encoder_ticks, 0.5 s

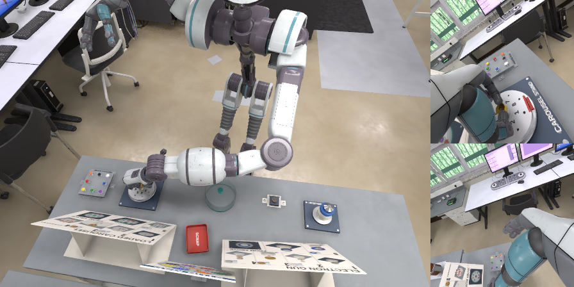R joints 33 124 20 135 -86 82 -17, 507 -363 593, 73 23 -64, 1 -94 -33, 119, tips 21 -14 152, 30 130 154, 6 130 155. L joints 85 15 -81 81 72 -50 -7, 728 -204 46, 2 -4 -100, -35 94 -5, 6, tips 28 -38 133, 26 -76 135, 9 -54 80. Torso joints 513. Camera 1058 344 1104, -53 -26 -81, -42 91 -2
2427,3457,2272,3585,1066,2976,1854,119,21,-14,152,30,130,154,6,130,155,3015,2221,1128,2968,2865,1485,1967,6,28,-38,133,26,-76,135,9,-54,80,513

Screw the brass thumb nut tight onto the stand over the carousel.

2428,3456,2271,3585,1066,2976,1853,119,21,-14,152,30,130,154,6,130,155,3013,2209,1145,2924,2981,1463,1774,0,26,-57,124,30,-60,126,9,-56,78,513
